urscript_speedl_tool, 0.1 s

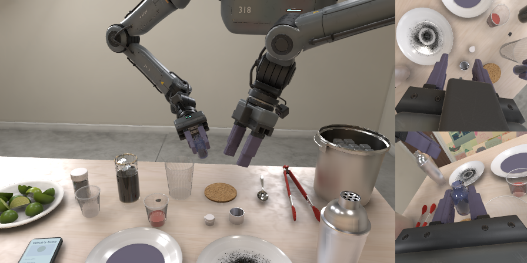R 7 376 773, 27 26 -93, -94 29 -19, 29. L 90 326 618, -38 91 -18, -42 1 91, 48. Base. Camera 545, 0 40 92, 100 0 0

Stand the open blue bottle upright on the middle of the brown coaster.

speedl(in_tool([-0.111, -0.119, 0.038, -0.04, 0.00, -0.66]), a=5) # right
rq_move(255) # right
speedl(in_tool([0.000, 0.000, 0.000, 0.00, 0.00, 0.00]), a=5) # left
rq_move(124) # left
set_base([0.000, 0.000, 0.00])
